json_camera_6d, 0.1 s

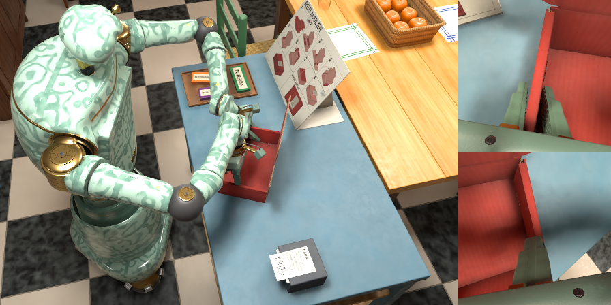R 27 90 1318, 8 79 61, -23 61 -76, 0. L 101 -61 1488, 61 46 65, -24 89 -40, 18. Base. Camera 1213, -1 -58 -82
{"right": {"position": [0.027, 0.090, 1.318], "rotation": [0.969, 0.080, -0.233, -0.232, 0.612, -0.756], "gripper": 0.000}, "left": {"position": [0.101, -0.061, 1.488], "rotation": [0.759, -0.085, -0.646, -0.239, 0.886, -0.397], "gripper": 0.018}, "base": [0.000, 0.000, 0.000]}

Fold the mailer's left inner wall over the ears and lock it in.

{"right": {"position": [0.027, 0.094, 1.323], "rotation": [0.969, 0.080, -0.234, -0.233, 0.615, -0.754], "gripper": 0.000}, "left": {"position": [0.103, -0.058, 1.492], "rotation": [0.746, -0.077, -0.662, -0.243, 0.893, -0.378], "gripper": 0.028}, "base": [0.000, 0.000, 0.000]}
